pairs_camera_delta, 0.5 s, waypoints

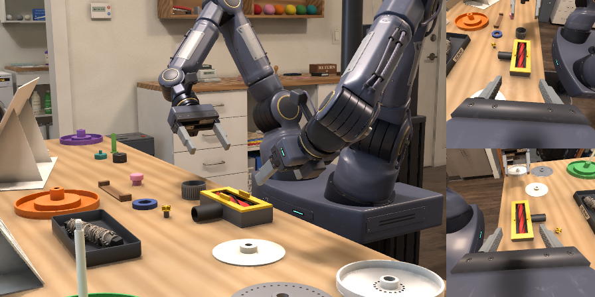R -33 -6 1382, 41 70 -59, -87 11 -49, 80. L 110 51 1140, -39 47 79, 87 -10 49, 80. Base. Camera 1188, -1 -98 -19

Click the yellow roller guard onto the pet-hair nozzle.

done
